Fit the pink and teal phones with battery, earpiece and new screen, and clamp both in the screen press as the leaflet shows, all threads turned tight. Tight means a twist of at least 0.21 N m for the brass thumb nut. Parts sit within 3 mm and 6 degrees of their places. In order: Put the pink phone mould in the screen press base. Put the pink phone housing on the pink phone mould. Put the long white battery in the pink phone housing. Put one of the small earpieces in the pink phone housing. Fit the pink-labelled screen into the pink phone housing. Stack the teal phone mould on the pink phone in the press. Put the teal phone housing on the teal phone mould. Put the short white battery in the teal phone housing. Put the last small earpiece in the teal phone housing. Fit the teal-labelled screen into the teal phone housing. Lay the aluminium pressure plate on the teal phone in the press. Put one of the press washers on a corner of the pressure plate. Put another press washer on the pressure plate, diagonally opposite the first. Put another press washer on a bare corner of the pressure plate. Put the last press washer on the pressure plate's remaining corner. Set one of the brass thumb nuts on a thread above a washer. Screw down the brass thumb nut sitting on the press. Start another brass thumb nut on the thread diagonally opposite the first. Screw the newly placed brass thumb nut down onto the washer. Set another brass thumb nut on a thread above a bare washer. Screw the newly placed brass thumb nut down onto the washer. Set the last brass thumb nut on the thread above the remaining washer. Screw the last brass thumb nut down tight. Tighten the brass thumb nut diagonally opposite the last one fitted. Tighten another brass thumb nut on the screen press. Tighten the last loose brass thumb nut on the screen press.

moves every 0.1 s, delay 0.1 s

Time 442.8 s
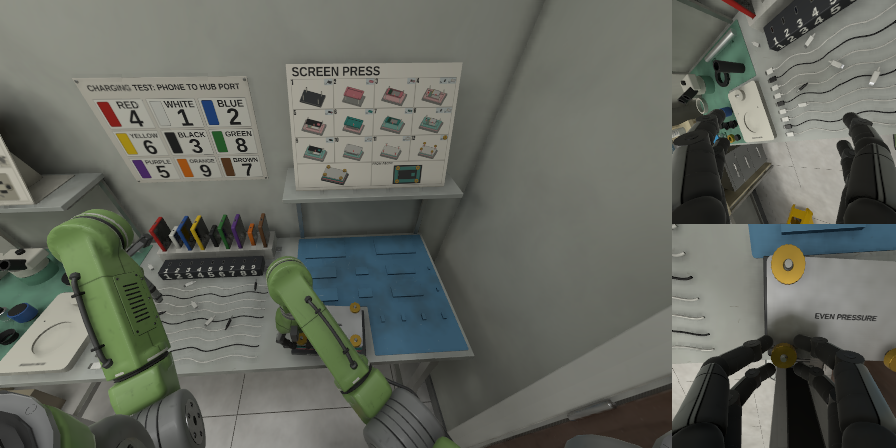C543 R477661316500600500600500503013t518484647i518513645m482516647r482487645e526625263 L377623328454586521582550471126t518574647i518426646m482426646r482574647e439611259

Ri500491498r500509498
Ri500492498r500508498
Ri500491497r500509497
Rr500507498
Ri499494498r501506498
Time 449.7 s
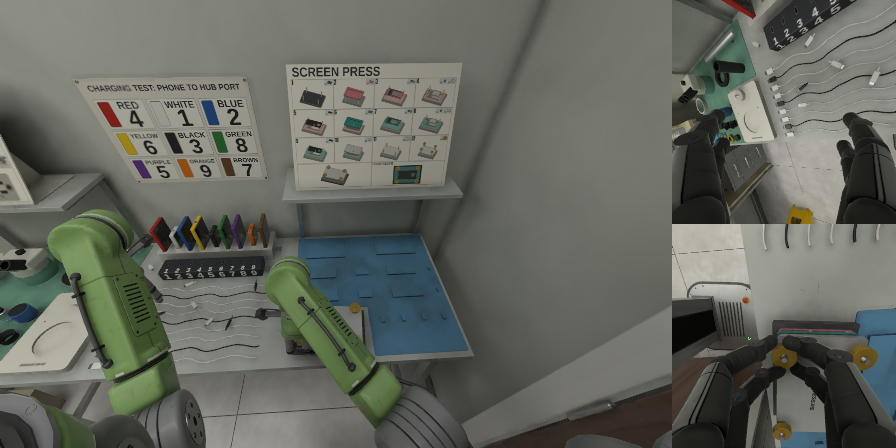C543 R477662316500600499502501600005t518486647i518506644m482514647r482494644e528612260 L377623328454586521582550471126t518574647i518426646m482426646r482574647e440611259

Ri500499500
hold
hold
R501499499500514500500e499502501
R501499499500526500500
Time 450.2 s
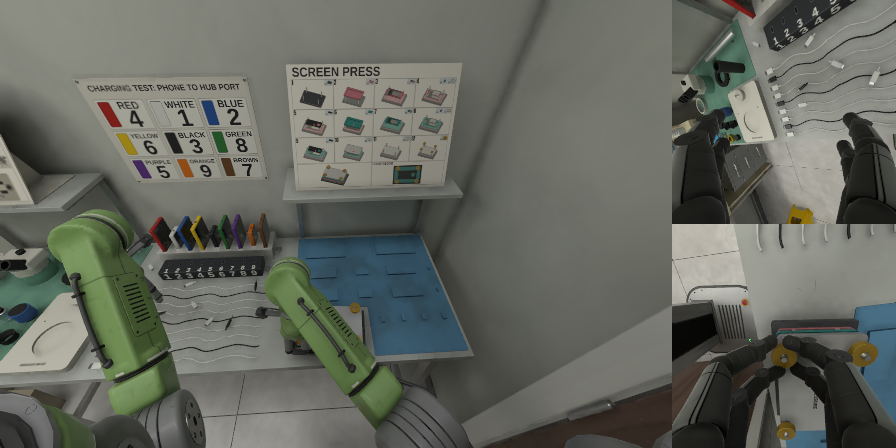C543 R477662316500600500510500599004t518486647i518506644m482514647r482494644e529612260 L377623328454586521582550471126t518574647i518426646m482426646r482574647e439611260

R501499499500523500500e500502501 Le500500501
R501499499500513501500
hold
R501499499500502500500
hold
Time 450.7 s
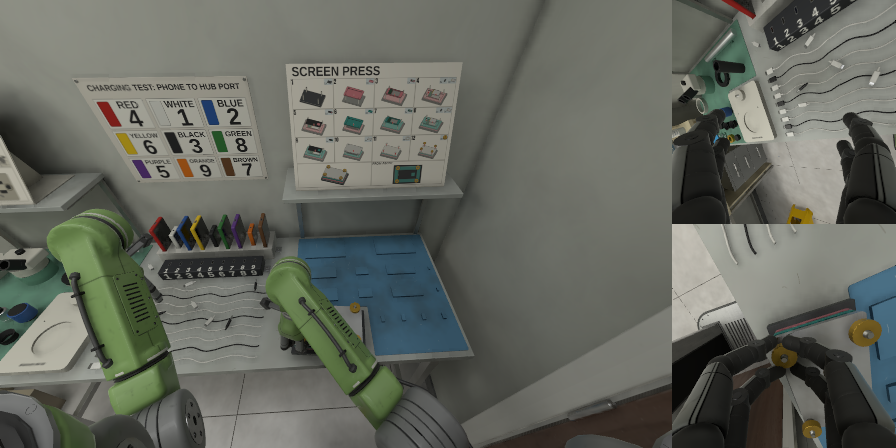C543 R477662316499600500532500595004t518486647i518506644m482514647r482494644e529613260 L377623328454586521582550471126t518574647i518426646m482426646r482574647e439611260

hold
R501499499500514500500
R501499499500526500500e500501500 Le500499500
R501499499500523500500
R501499499500513500500
